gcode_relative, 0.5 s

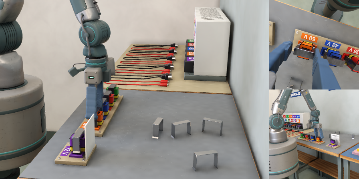R 332 -248 56, 1 0 -100, 39 92 0, 64. Camera 152 -1392 481, 25 92 -29, 97 -26 0

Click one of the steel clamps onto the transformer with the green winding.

G91 G1 X1.1 Y1.9 Z16.8 A0.2 B0.1 C0.5 S64.4
